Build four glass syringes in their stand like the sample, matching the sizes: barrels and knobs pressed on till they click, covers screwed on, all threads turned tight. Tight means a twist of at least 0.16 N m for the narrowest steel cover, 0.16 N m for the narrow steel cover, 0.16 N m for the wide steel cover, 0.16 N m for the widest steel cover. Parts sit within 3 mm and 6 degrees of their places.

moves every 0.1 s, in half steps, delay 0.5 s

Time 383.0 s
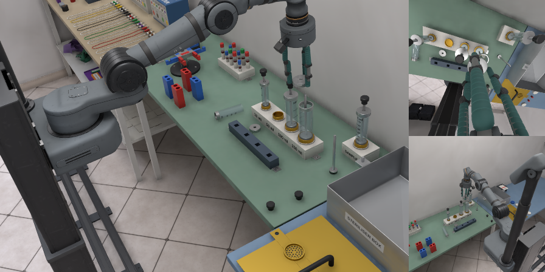C537 R550698573505600507600495496052e491626546

hold
hold
hold
hold
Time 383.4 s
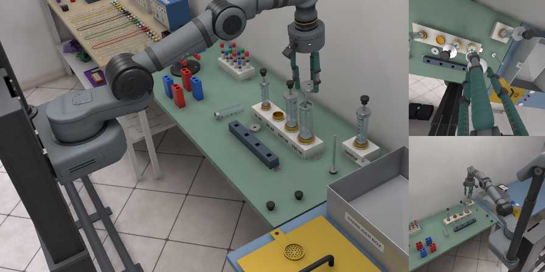C537 R553698566505600507600495496052e495626539

hold
R496508509
R493518517
R495524513
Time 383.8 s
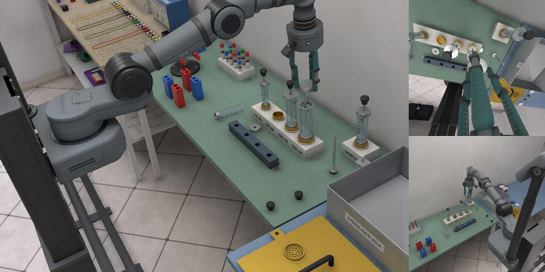C537 R553698567506600506600495496052e495626539

R498522506
R500514500
R501504498
hold
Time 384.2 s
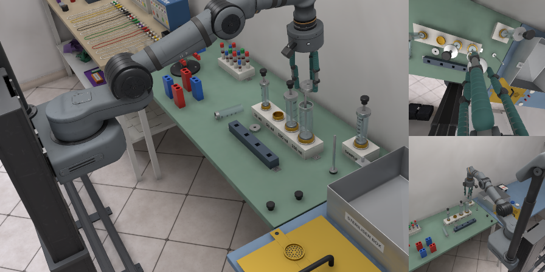C537 R553698567506600506600495496052e495626540

hold
hold
hold
R498510499495500502500
